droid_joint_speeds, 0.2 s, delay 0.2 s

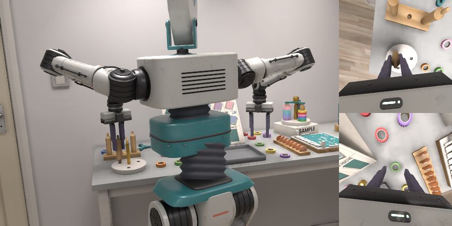R joints 39 101 -62 101 -86 66 -125, 306 -561 60, -1 0 -100, -80 -60 0, 66. L joints 111 35 -125 112 -82 63 -103, 410 161 95, 0 0 -100, 13 -99 0, 26. Torso joints 380. Base. Camera -980 578 509, 88 -43 -19, -45 -89 -5

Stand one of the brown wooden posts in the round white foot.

[0.00, 0.00, 0.00, 0.00, 0.00, 0.00, 0.00, 0.48, -0.01, 0.03, -0.02, 0.03, -0.03, -0.01, 0.00, 0.89, 0.000, 0.000, 0.000, 0.00]
